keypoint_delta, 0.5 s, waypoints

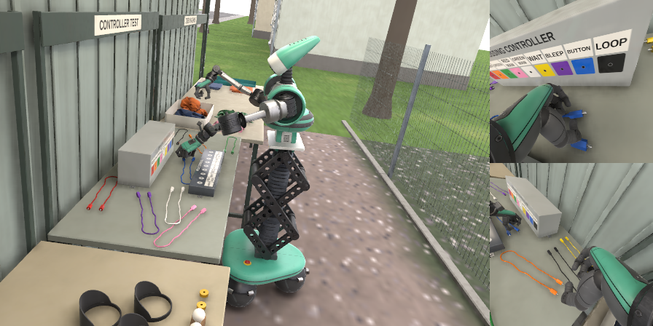R -197 575 2493, 14 96 -26, -88 0 -48, 14, tips 18 26 107, 17 67 107, 6 43 74, -10 40 66, -22 40 59. L -229 807 2037, -14 96 23, 87 1 50, 16, tips 17 -25 106, 18 -69 108, 6 -43 74, -10 -40 66, -21 -39 59. Base. Camera 1646, 5 36 93, 99 -13 0

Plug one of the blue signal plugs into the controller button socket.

R500500500504500502496500498t500500500i500499500m500500501r500500500l500500500 L491510501513499502501499506t500500500i500500500m500500500r500500500l500500500 B500500500
